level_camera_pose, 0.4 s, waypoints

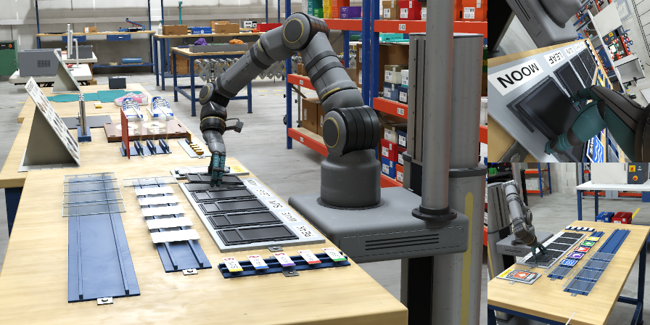R -85 403 1778, -21 98 -3, 21 2 -98, 78, tips 13 -5 104, 18 85 104, 3 86 105. Base. Camera 423, 0 20 98, 100 2 0
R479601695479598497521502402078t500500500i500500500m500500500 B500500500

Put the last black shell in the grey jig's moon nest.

R479602694480598496521500402063t500507501i500495501m500498500 B500499500
